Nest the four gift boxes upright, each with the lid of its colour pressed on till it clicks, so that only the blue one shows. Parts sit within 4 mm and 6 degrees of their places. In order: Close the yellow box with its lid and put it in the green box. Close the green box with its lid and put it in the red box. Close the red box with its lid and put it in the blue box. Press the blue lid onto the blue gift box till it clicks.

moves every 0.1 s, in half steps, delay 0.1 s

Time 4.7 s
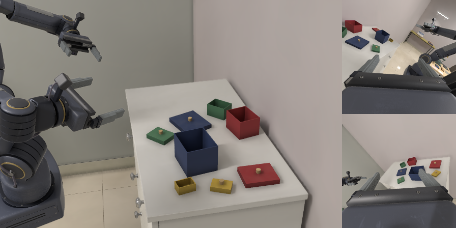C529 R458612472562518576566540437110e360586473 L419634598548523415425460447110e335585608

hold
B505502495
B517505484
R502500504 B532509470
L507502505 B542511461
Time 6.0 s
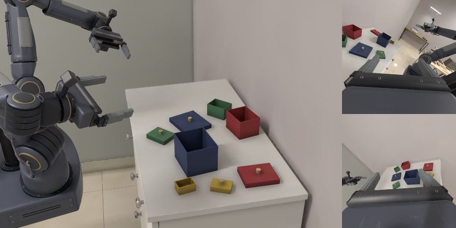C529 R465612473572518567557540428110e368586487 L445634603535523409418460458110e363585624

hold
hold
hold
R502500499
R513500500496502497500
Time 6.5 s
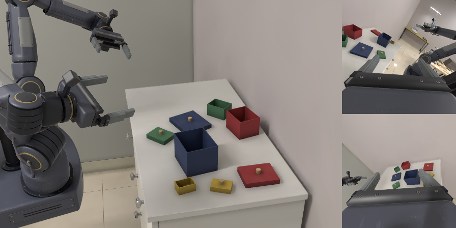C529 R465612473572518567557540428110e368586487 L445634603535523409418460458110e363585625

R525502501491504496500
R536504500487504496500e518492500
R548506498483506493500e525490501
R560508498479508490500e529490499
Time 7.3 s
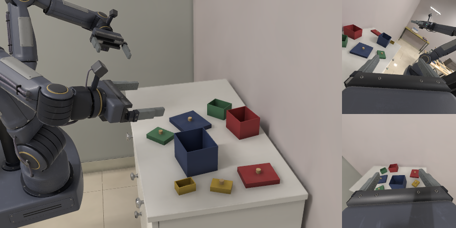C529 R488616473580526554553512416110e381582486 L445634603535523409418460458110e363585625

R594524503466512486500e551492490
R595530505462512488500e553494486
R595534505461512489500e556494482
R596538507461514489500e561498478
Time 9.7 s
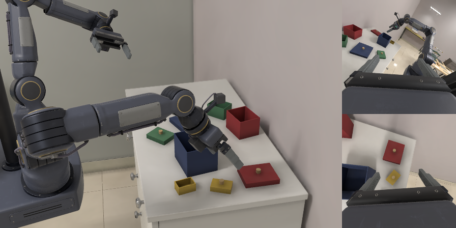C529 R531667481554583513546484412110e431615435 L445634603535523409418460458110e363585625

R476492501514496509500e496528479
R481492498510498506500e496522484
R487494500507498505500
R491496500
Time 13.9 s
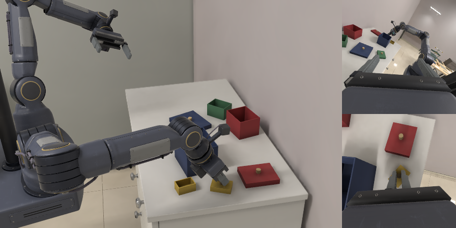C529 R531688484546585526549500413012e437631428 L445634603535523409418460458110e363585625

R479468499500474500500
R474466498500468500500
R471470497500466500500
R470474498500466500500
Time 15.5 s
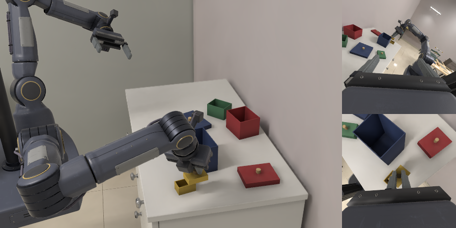C529 R508677484522585548591500459012e426640421 L445634603535523409418460458110e363585625

R466518508501500502500
R482520505
R492520502
R496520500
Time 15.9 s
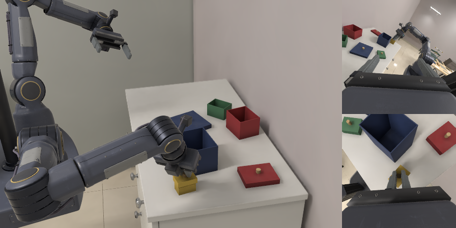C529 R504681485521585548591500459012e423641420 L445634603535523409418460458110e363585625

R498522501
R498522501e503518496
R498522501
R498528501
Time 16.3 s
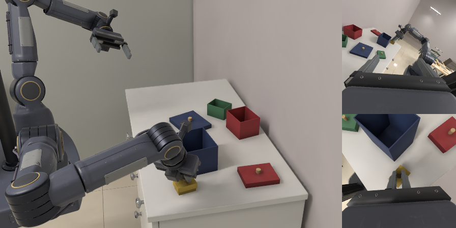C529 R504685485522585548591500459012e423644419 L445634603535523409418460458110e363584625

R498536501
hold
hold
R497516499
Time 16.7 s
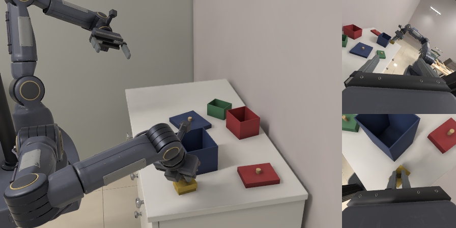C529 R504685485523584549591499459012e423645419 L445634603535523409418460458110e363584625

R498494501
R499460503497504504500
R501424506498508501500
R503406514499512498500
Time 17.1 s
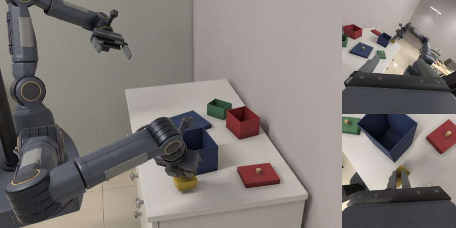C529 R504679485522585548590501457012e423642420 L446635603535523409418460458110e363585625

R507398526500516500500
R513402543500516500500
R517410559502516499500
R522430574502516499500
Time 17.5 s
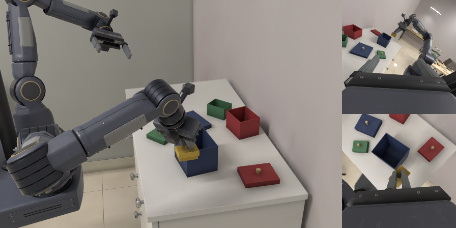C529 R508656494528585544584500446012e427625427 L445634603535523409418460458110e363584625

R527446587500518500500
R528466594499518498500
R531480599501518497500
R532494601502520499500
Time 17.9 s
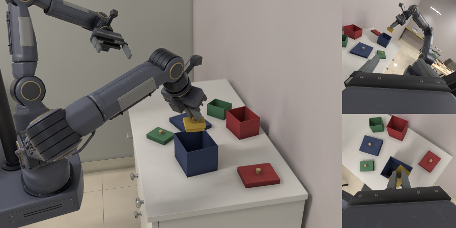C529 R515648514534585540576500435012e437613440 L445634603535523409418460458110e363584625

R531506599502520499500
R531514599499520498500
R532518601499522498500
R530522597501522497500
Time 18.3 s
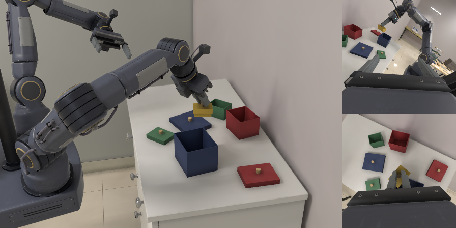C529 R522651536540585534565500424012e450608456 L445634603535523409418460458110e363584625

R529528595502522499500
R532534596500524500500
R532536596500526500500
R529536595499528498500e558526599
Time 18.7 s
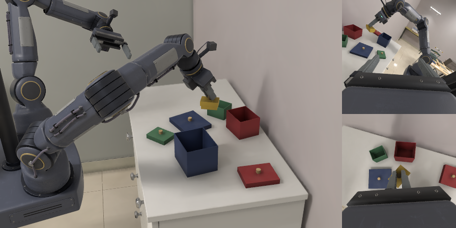C529 R530657557545585527550501413012e463610474 L445634603535523409418460458110e363584625

R529538595499530498500
R529538591500534500500
R529536586500536500500
R524530578499534498500
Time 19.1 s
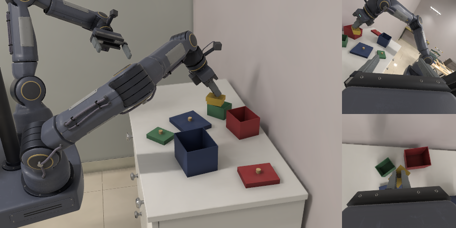C529 R537664577550585514526501404012e472616498 L445634603535523409418460458110e363584624

R519524562499532498500
R511514535499520498500
hold
hold
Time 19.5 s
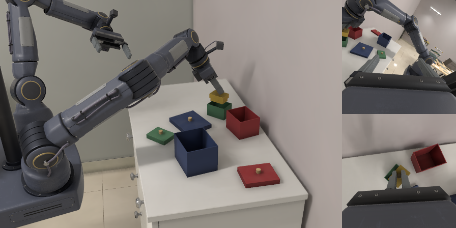C529 R540668586553585506512500401012e474620512 L445634604535523409418460458110e363584624

R498500496
hold
hold
R498500496
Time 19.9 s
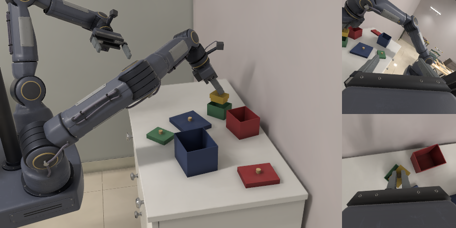C529 R540668586553585506512500401012e474620512 L445634603535523409418460458110e363584624

hold
R498500496
hold
hold
R499498498
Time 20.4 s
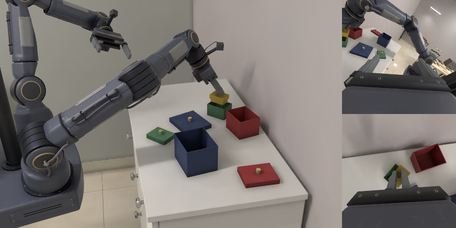C529 R540668586553585506512500401012e474620512 L445634603535523409418460458110e363584624

R500502504
R502506517
R503512523502502499500
R501516520
R500524509
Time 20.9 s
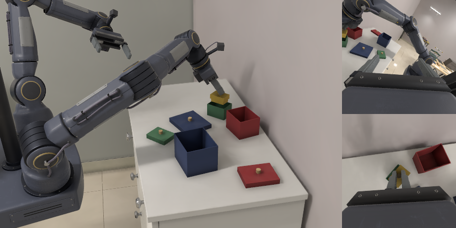C529 R540670590553585506511500401012e474623516 L445634603535523409418460458110e363584624

R499536503
R499544498
R498544496
R497538499
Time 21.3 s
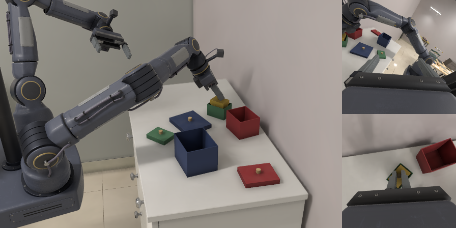C529 R541677590553585506511500401012e475625516 L445634603535523409418460458110e363584624

R499526498
R499514498500500500510
R498504496500500500509
hold
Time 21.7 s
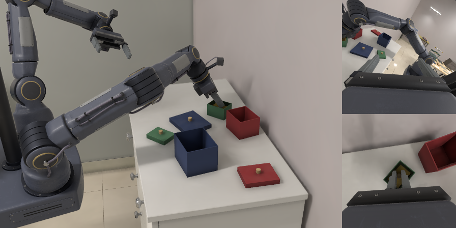C529 R541684591553585506511500401012e476627516 L445634603535523409418460458110e363584624

hold
hold
hold
hold
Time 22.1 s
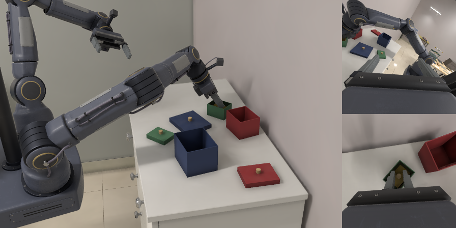C529 R541684590553585506511500401021e476627516 L445634603535523409418460458110e363584624

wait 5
R499474498
R495454494499500503500
R470458482499496512500
R444478466498494521515
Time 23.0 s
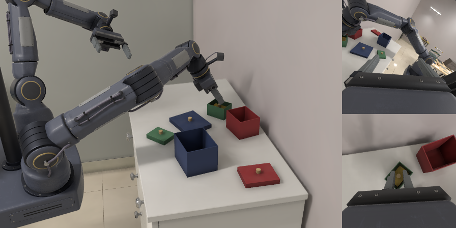C529 R538677589550587506512500401021e475624514 L445634604535523409418460458110e363584624

R424488449496492527500
R410492443497490529500
R405496439496490522500e492478428
R408498439497490515500
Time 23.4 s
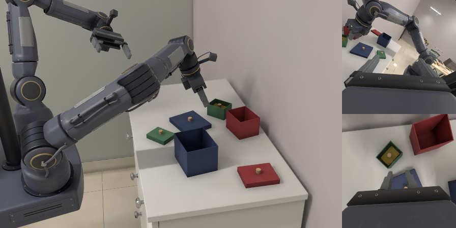C529 R523676579534594507518501402036e474619504 L445634603535523409418460458110e363584624

R410498438497488508500
R413498441498488501500
R413500439501490493500
R415500440506490486500
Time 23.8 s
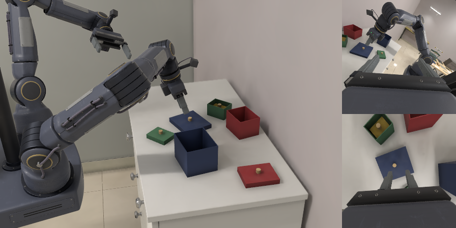C529 R502675565532594509527500404036e466609484 L445634603535523409418460458110e363585624

R416500442509490478500e429448428
R422502445509490473500e420448440
R434504455509492470500e416450455
R445506463510492472500e419456470
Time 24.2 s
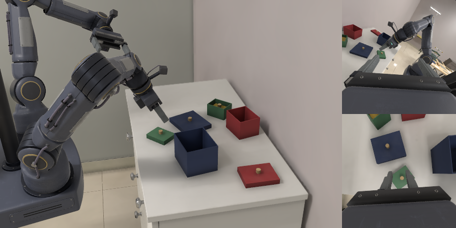C529 R487676555547587516533500406036e453600473 L445634603535523409418460458110e363585625

R466504477505496484500
hold
R500500500500500500500
hold
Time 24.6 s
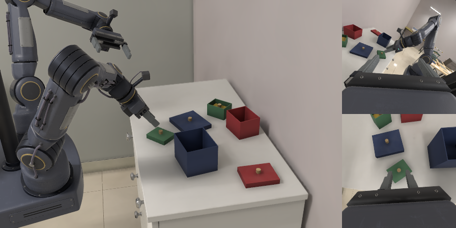C529 R481677551555581521536500407036e442594470 L445635603535523409418460458110e363585625

hold
R516520505
R531544511
R526550511
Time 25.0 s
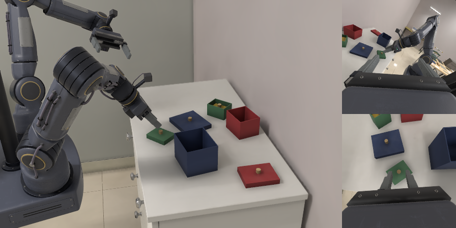C529 R484681553555581521535500406036e448598471 L445634603535523409418460458110e363585625

R513540507
R503522501
hold
hold
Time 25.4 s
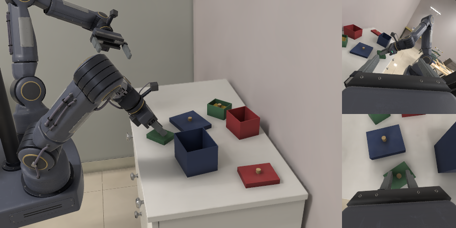C529 R486687553555581521536500407036e454601473 L445634603535523409418460458110e363585624

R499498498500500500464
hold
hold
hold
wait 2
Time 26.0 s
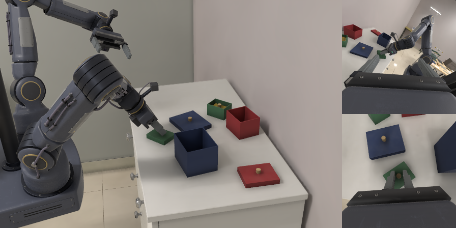C529 R487687553555581521536500407013e454601473 L445634603535523409418460458110e363585625

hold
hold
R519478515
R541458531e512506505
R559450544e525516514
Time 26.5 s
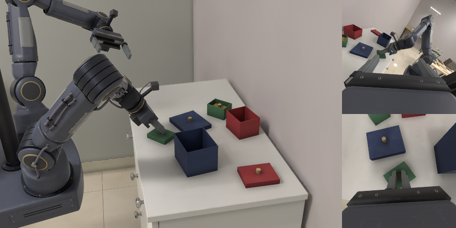C529 R490684556555581521536500407013e455602474 L445634603535523409418460458110e363585625

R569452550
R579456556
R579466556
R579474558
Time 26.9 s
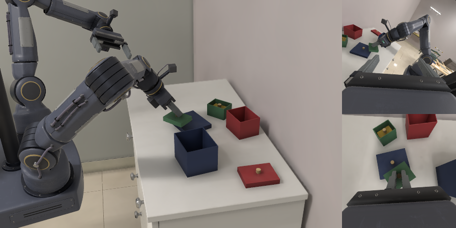C529 R506675567554581520536500407012e463607482 L445634603535523409418460458110e363585624

R579478558
R582484559e543544557
R582488559
R571494551
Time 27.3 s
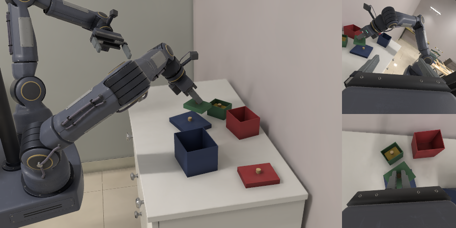C529 R524671580554582520536500407012e472616495 L445634603535523409418460458110e363585624

R557496540
R532496522
hold
hold
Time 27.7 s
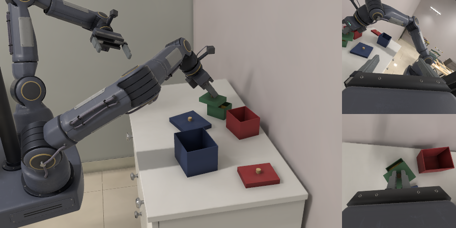C529 R534670587554581520536500407012e474620501 L445635603535523409418460458110e363585624

R499498498
hold
R501500502
R514504509
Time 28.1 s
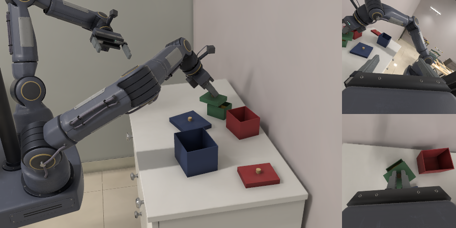C529 R534670587555581521536500407012e474620502 L445634603535523409418460458110e363585624

R529508517
R529514517
R520518512
R509518504
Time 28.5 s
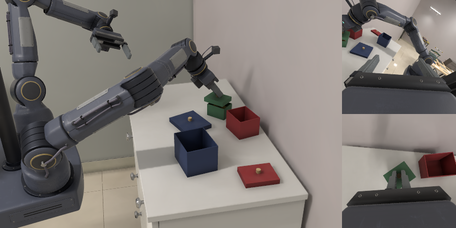C529 R540673590555581521536500407012e476624507 L445635603535523409418460458110e363585624

R502518499
R499520498
R497524499
R497524499
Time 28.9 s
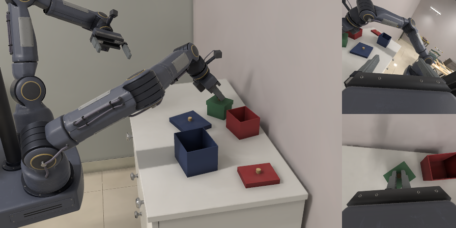C529 R541678591555581521536500407012e477626507 L445634603535523409418460458110e363585624

R499522498
R499530498
R499534498
R499536498
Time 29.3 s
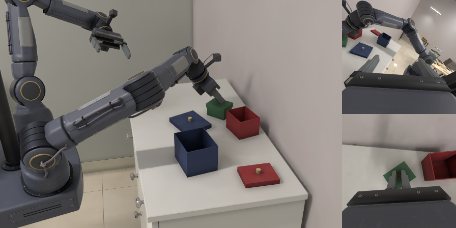C529 R540679591556580521536500407012e477626507 L445634603535523409418460458110e363584625

hold
hold
R499516498
R499494498
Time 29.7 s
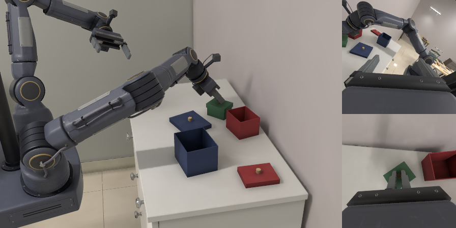C529 R540679591556580521536500407012e477626507 L445635603535523409418460458110e363585625

R500468496498508505500
R502440490501518502500
R504422482501524497500
R510420472499530498500
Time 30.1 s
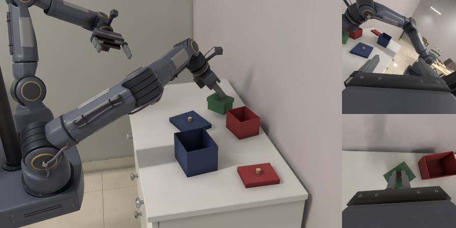C529 R541669589557581515525500403012e475622509 L445634603535523409418460458110e363585624

R521430458500532500500
R530444444500532500500
R539464431499532498500
R538486429499530498500
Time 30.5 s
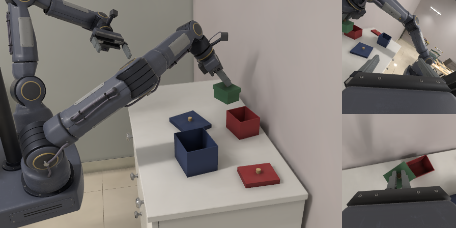C529 R547657580559581502504500400012e472618511 L445634603535523409418460458110e363585624

R535498432499526498500
R529502442500522500500
R515502468500512500500
hold
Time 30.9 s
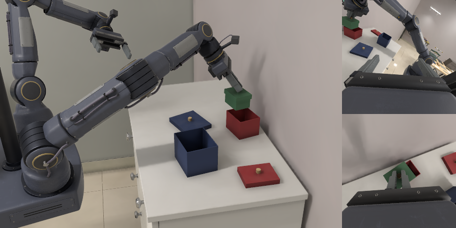C529 R554657566558581491485500401012e473618509 L445634603535523409418460458110e363585624

R499498498
hold
hold
R506504481
R514510466
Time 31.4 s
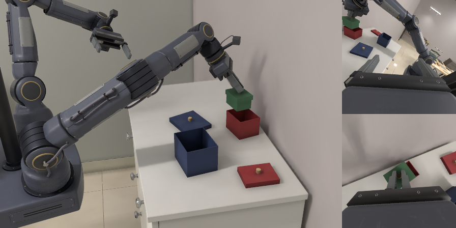C529 R554657566558581491485499401012e473618509 L445634603535523409418460458110e363585624

R514516466
R509522478
R503540489e512518485
R500558496
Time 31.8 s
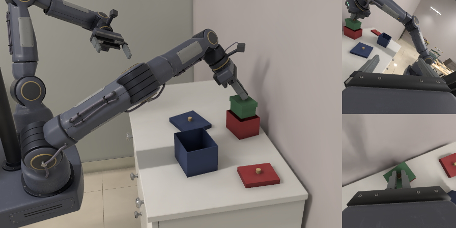C529 R557663560558581491485500401012e475620503 L445634603535523409418460458110e363584624

R497568499
R496566497
R497546499
R497522499500500500510
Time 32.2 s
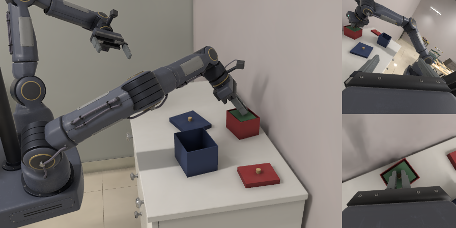C529 R557677560558581491485499401012e477624502 L445634603535523409418460458110e363584624

R497508499500502500509
hold
hold
hold
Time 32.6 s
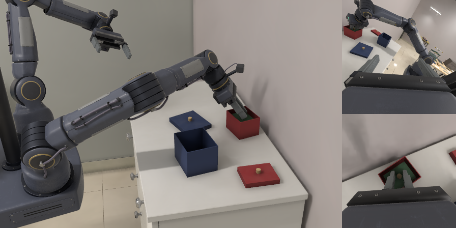C529 R557678560558581490484499401021e477625502 L445634603535523409418460458110e363584624

hold
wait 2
R497476499
R498456492
R498460465502510499500
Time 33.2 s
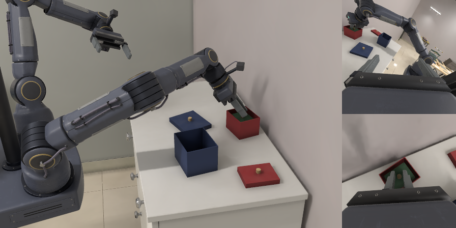C529 R557674560558581490484499401021e476623502 L445634603535523409418460458110e363584624

R497476434500520500515
R498486409500528500500
R497490398500534500500
R495494390500536500500
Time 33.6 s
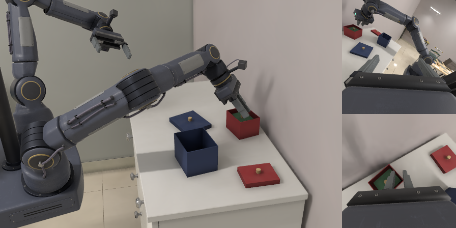C529 R557670545556581481468500405021e475620496 L445634603535523409418460458110e363584624

R493496391500536500500
R495500390500536500500
R494506393501536502500
R493514395501536502500e495504464
